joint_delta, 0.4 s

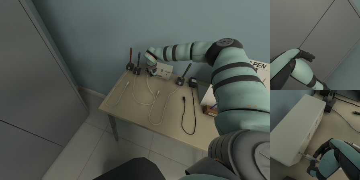R joints 100 67 -108 81 -113 76 -12, 623 -375 858, 65 8 -76, -60 -55 -58, 2, tips 15 27 90, 16 47 92, 5 37 56. L joints 41 118 22 135 -141 82 -40, 435 257 1338, 86 -50 -7, -51 -86 -4, 81, tips 13 10 103, 18 -89 104, 3 -89 105. Torso joints 191. Base. Head -24 39. Camera 170 -35 1307, 57 -31 -76, -40 -91 8

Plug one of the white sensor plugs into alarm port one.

R497496501484505498488498t500503499i501497498m500500500 L498502500500500498502500 B500500500
